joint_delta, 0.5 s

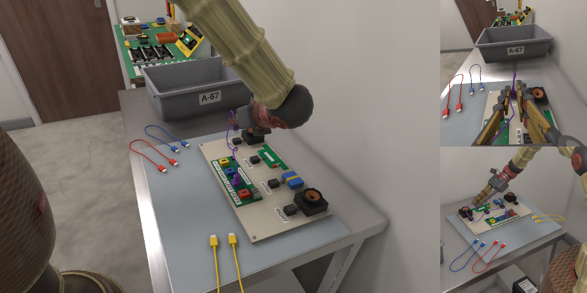R joints 15 54 20 65 56 73 42, 721 43 120, 0 82 -57, 100 -1 -2, 14. Torso joints 243. Camera 442 -543 507, 29 75 -59, 93 -36 0

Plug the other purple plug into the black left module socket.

R481584484427544530495486
